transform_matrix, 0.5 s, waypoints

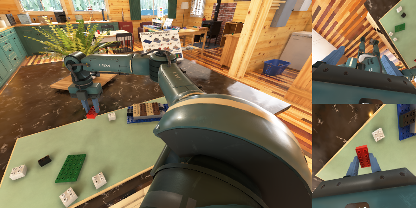R 528 -388 93, 0 0 -100, -90 -43 0, 31. L 312 164 487, 0 0 -100, 0 -100 0, 110. Base. Head -64 35. Camera 68 -79 460, 36 -73 -57, -90 -44 0
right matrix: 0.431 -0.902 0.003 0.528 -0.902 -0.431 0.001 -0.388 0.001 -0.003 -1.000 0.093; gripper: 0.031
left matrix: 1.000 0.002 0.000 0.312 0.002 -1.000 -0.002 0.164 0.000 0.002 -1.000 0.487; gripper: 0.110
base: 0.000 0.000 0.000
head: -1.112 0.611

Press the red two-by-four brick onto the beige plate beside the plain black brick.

right matrix: 0.525 -0.851 0.002 0.430 -0.851 -0.525 -0.003 -0.497 0.003 0.000 -1.000 0.091; gripper: 0.000
left matrix: 1.000 0.002 0.001 0.312 0.002 -1.000 -0.002 0.164 0.001 0.002 -1.000 0.487
